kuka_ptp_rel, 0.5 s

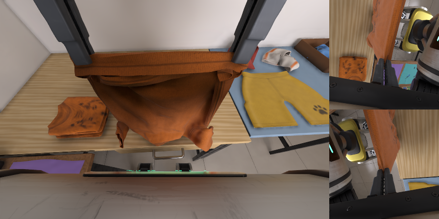R joints 128 38 -89 112 145 -100 -9, 257 -105 1145, -29 6 -96, 96 1 -29, 4. L joints 140 39 -103 113 150 -96 -16, 256 114 1143, -29 -6 -96, -96 -1 29, 4. Torso joints 374. Base. Head 0 58. Camera 109 0 1232, 53 0 -85, 0 -100 0

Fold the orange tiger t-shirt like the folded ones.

R: PTP_REL {A1 -7.15, A2 -1.58, A3 -4.05, A4 -4.61, A5 -11.85, A6 2.29, A7 -7.05}
R: GRIP(0.0)
L: PTP_REL {A1 -7.60, A2 -2.15, A3 -4.12, A4 -4.63, A5 -10.81, A6 3.82, A7 -5.96}
L: GRIP(6.5)
